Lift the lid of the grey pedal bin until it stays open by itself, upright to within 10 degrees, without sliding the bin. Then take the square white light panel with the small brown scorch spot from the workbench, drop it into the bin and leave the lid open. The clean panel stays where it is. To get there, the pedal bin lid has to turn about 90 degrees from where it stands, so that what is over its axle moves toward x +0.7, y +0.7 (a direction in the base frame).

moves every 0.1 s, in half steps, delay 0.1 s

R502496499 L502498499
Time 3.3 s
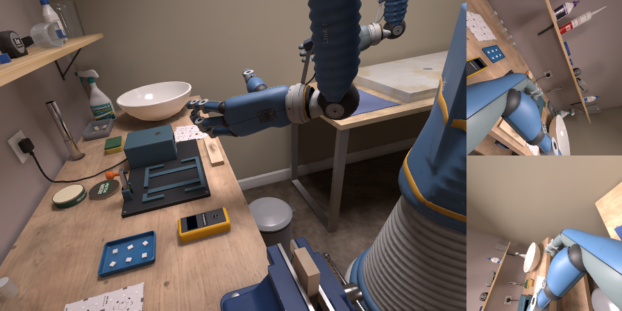C531 R584551549411500454456532584154t526483696i537667699m507668700r478668694e652444532 L484554428455496589586470542153t526517696i537333699m507332700r478331694e541449364

Rt511506502i500505498m500501500
Rt559542501i503524489m500514498r499506498
Rt592589480i506545473m500536493r498519493
Rt583629447i509554461m501555481r494547477
R502498496t520638425i507537470m501558468r494547473 L502496496
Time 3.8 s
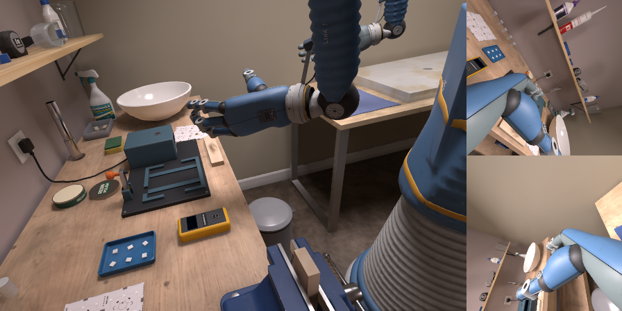C531 R584551549411500454456532584140t584519698i540687690m507683698r477675692e652444532 L484554428455496589586470542153t526517696i537333699m507332700r478331694e541449364

Rt474601440i504520481m501533478r494538472
Ri502509490m500516485r497519483
Rt484515491i501507492m500508491r498510489
Rt491504499 Lt500499500i500501500m500501500r500501500
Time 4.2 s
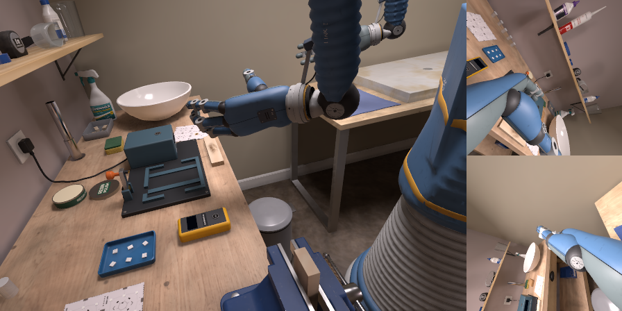C531 R584551548411500454456532584041t597662620i546721664m508738669r470729658e652444532 L485554428455496589586470542153t526517696i537333699m507332700r478331694e541449364

R494510492506500498500i501508490 L497500505497502503500t500491502i500509501m500509500r500509500
R484532484511498494500m500502499 L487504516488506507500t500489502i500512501m500512500r500512500
R469562471519496489500t499501499 L476510533478510511500t500484501i500514501m500512500r500512500
R457588463526496484500e408558493 L465514545469514516500t500488500i500512500m500512500r500512500
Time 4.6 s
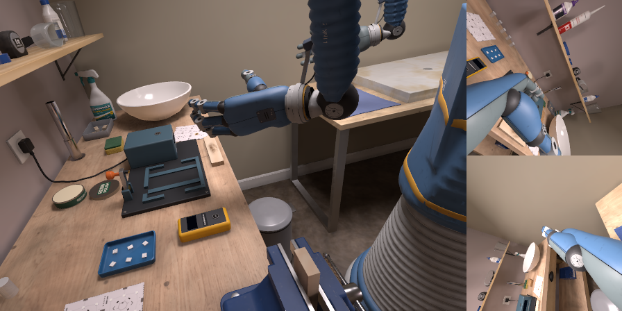C531 R583553548412502453456530585044t592664620i546724661m508745662r469731655e650445532 L484554429456497590586472542143t527510698i537342700m507340700r478339694e541449365

R449604457530494480500e392568483 L461516556464516517500t500490499i500512500m500512500r500512500
R446612454532496479500e385572474 L459516557461516519500t500489500i500511500m500512500r500512500
R448614452532494479500e388574465 L459516557461516519500t500488500i500512500m500512500r500512500
R448614452533496478500e391576456 L462514557460516520500t500487500i500512500m500512500r500512500
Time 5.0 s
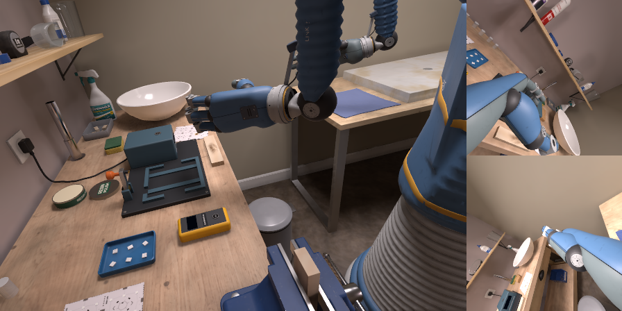C531 R575570542414518452456520587044t592665619i546724660m508745663r469731655e634455531 L478558438464511593592488537113t527495698i537357700m507355699r478354694e544449375

R449616457533494478500e394576447 L460516559460516520500t500490500i500511500m500512500r500512500
R447616458535496476500e399576438 L462514560460516520500t500490500i500512500m500512500r500512500
R448618460535494476500e403576430 L460516562458516519500t500490500i500512500m500512500r500512500
R448618460535496476500e408578423 L462516560458516519500t500491500i500512500m500512500r500512500
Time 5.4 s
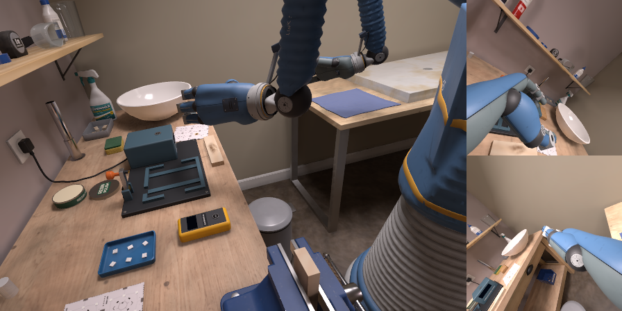C531 R565594534420540456454507589044t592665619i546725660m508745663r469731655e613471521 L470563449473530592596509525081t527480698i537374700m507372700r478371694e550450389

R448618460536494475500e413578414 L463514562460514520500t500491500i500512500m500512500r500512500
R448618462538496477500e432572437 L463514562460514520500t500491500i500513500m500512500r500512500
R447618464538496477500e449566454 L463514565463514521500t500491500i500513500m500512500r500512500
R449620467539496475500e464562475 L463516565460516520500t500490500i500513500m500512500r500512500
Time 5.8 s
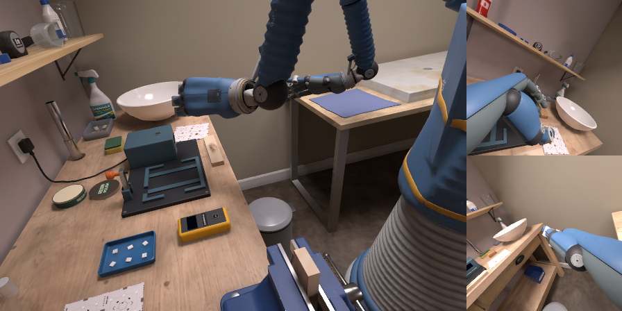C531 R556616528428558463451495587044t592665619i546725660m508745663r469731655e601484511 L464567460478548585596524512054t527469698i537389700m507387700r478386694e555452400

R449620467538494474500e470564486 L463516565461516522500t500490500i500513500m500512500r500512500e508526540
R449622467541494474500e477566501 L463516565461516522500t500489500i500506500m500512500r500512500e504526536
R450622468541494474500e476574499 L463514565461514522500t500489500i500506500m500505500r500505500e495524525
R455622470541494474500e478584505 L464514566461516522500t500489500m500505500r500505500e495526525
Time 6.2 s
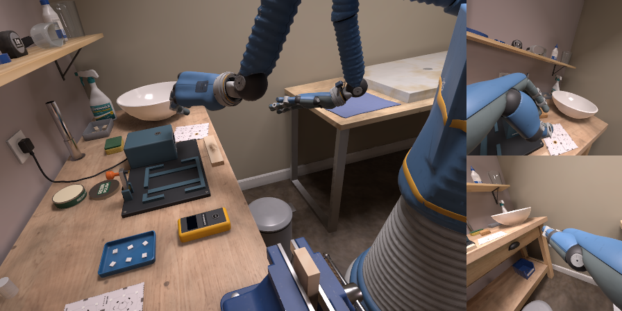C531 R549635524436573473447484584044t592665619i546725660m508745663r469731655e597492510 L458571469480562576594534497031t527458698i537402700m507400700r478400694e557454404

R461624472539494475500e478592502 L465516568461516522500t500499499i500503499m500502499e487528519
R467628473539494475500e481604505 L465516565463516521500t500493498i500506498m500505499e484532518
R476630474538492477500e483614498 L465518565463516521500t500499500i500501500m500501500e487538529
R484632474536492478500e487622500 L464514566464516522500t500492499i500503500m500501500e486540527
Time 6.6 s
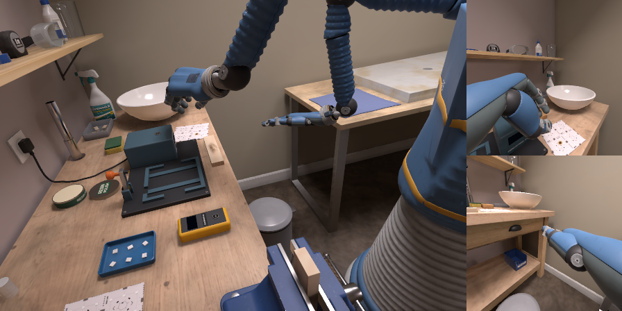C531 R541661519450586492440473576044t592665619i546725660m508745663r469731655e593512510 L451576481479577561587542476016t527449697i537408699m507406699r478404694e556458408

R497632474532492479500e495628507 L465516568462516523500t501488497i500505498m500502499e486546533
R507634474529492481500e500634500 L465516568462516523500t500501500i500499500m499500500e489552540
R519632476527490483500e504634492 L468518568462516523500t500499500i500500499m500501500e489556540
R529632476524490485500e513638497 L468520568463516521500t499505503i500494502m500498501e482560535
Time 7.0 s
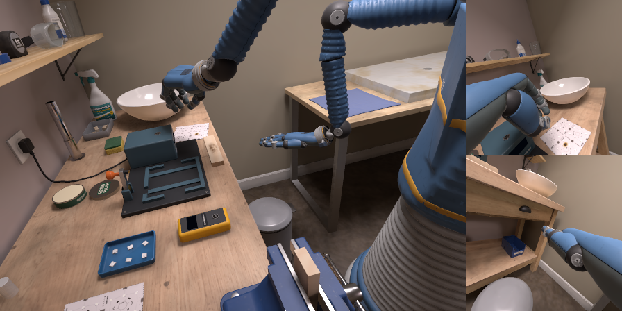C531 R541681516461592504434469568044t592665619i546725660m508745663r469731655e592527510 L444580490476585547580545460005t528440695i537411698m507407699r478404694e555462411

R542628478520490486500e518634493 L472516560467514520500t500500501i500499500m501500500
R550626479515492487500e522630489 L476512549473512517500t500496499i500502500m500501500
R560622482512492490500e523624478 L486506533485508513500t500501500i500499500m500499500
R569618479509492492500 L496502517494504508500i500498501
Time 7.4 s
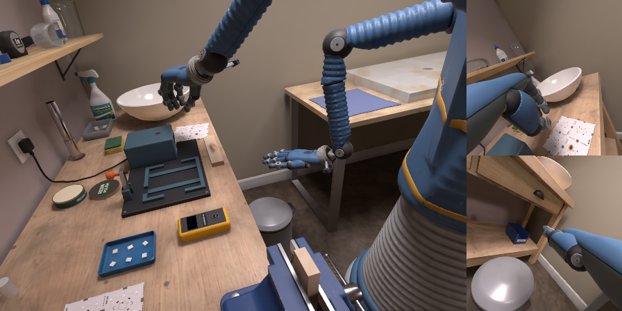C531 R547704512469594514427467560044t592665619i546725660m508745663r469731655e594549508 L439584500471591530571542443010t527443697i537408699m507406699r478404694e553469416

R576614482505492493500 Lt499503501
R581610479503492495500 L502496499
R584608482501492494500 L502496499501500502500
R588608481499492496500
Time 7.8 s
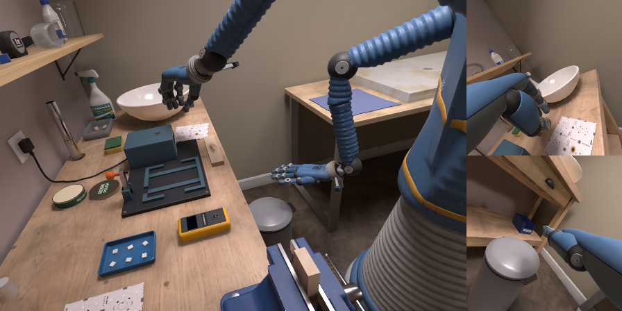C531 R558724509473595516423469555044t592665619i546725660m508745663r469731655e599568504 L437584502468591528568542440014t526445698i537405700m507405699r478404694e554471418

R590606483499492496500
R590606480499492496500
R590606480499492496500
R590606480499492496500
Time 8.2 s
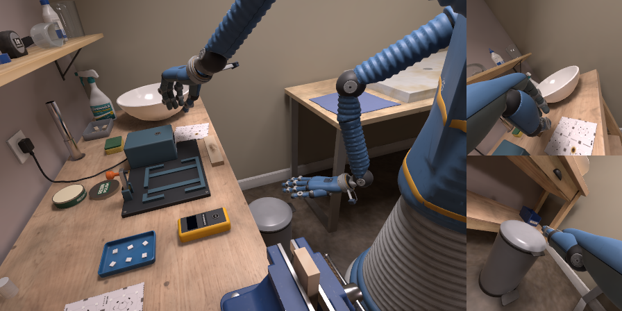C531 R575745505475596514419472551044t592665619i546725660m508745663r469731655e610590501 L437584502468591528568542440014t526445698i537405700m507405699r478404694e554471418

R590606480499492496500
R588604481499494496500
R580592483499494496500
R568576488499496496500
